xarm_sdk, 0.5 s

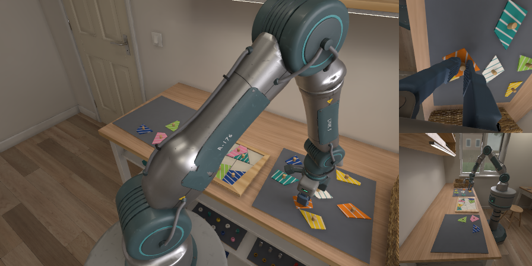R 415 -330 908, 15 -6 -99, 94 -30 16, 12. Base. Camera -176 -191 1580, 72 30 -62, 38 -92 -1
arm.set_servo_cartesian([415.5, -330.5, 908.5, 170.8, 0.4, 72.0])
arm.set_gripper_position(110)
base.move(0.0, 0.0, 0.0)

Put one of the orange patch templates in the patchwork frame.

arm.set_servo_cartesian([450.1, -243.1, 908.6, 170.9, -0.2, 113.3])
arm.set_gripper_position(87)
